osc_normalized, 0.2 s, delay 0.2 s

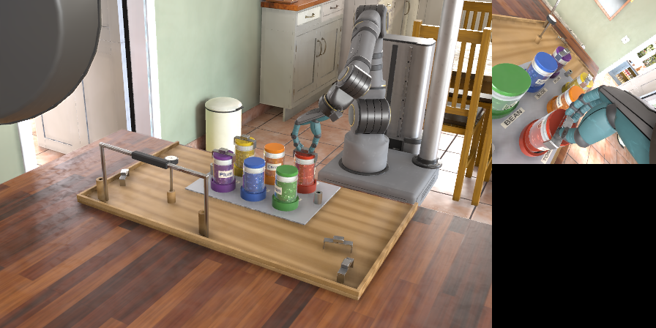R 343 -67 133, 0 -1 -100, 1 -100 1, 18, tips 13 24 104, 20 55 105, 5 55 105. Base. Camera 1581 474 705, -78 -46 -42, -51 86 2

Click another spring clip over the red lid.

[-0.005, 0.003, -0.025, 0.000, 0.000, 0.000, 0.48, 0.000, -0.035, 0.007, 0.002, 0.027, 0.004, 0.001, 0.027, 0.005, 0.000, 0.000, 0.000]
